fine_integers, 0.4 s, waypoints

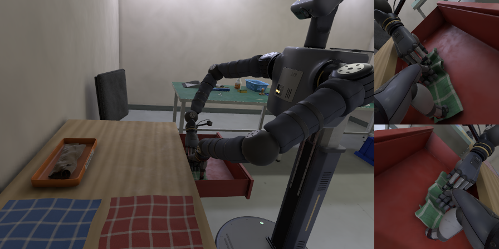R 388 -233 696, 0 1 -100, 1 100 1, 65, tips 15 7 124, 20 90 123, 4 84 125, -12 83 122, -28 86 109. L 392 -93 696, 0 -1 -100, 1 100 -1, 71, tips 15 -3 123, 20 -89 123, 5 -89 124, -13 -83 122, -28 -84 110. Base. Camera 650 769 1279, -19 -91 -36, -98 17 9
38755,-23317,69605,112,31397,179,6542,1512,657,12388,2027,8987,12298,417,8411,12514,-1250,8291,12185,-2781,8626,10948,39170,-9279,69577,133,31365,-142,7124,1517,-305,12308,2044,-8946,12346,469,-8913,12371,-1253,-8317,12188,-2809,-8423,10964,0,0,0

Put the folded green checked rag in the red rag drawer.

38716,-23981,69652,121,31398,169,6048,1520,823,12411,2132,8425,12477,416,8457,12504,-1254,8446,12193,-2776,8684,10927,39224,-8602,69587,132,31362,-148,4098,1605,-2532,12353,2042,-7597,12531,413,-8184,12487,-1270,-8004,12192,-2746,-8206,10895,12,-1,2
